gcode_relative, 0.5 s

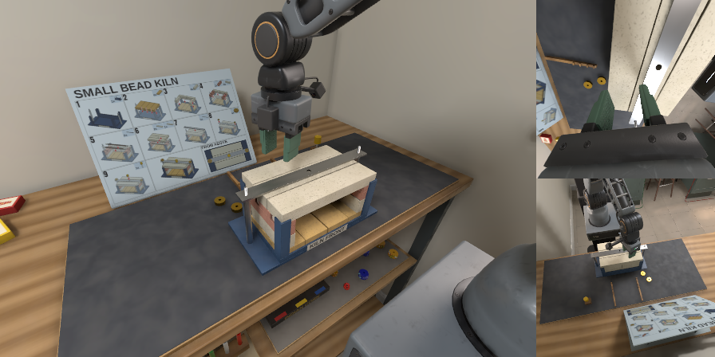R 459 119 186, 0 0 -100, -93 -36 0, 41. Base. Camera 109 361 410, 70 -43 -57, -53 -85 -1

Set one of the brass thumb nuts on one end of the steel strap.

G91 G1 X73.3 Y68.2 Z-24.5 A-0.3 B0.4 C35.7 S40.8
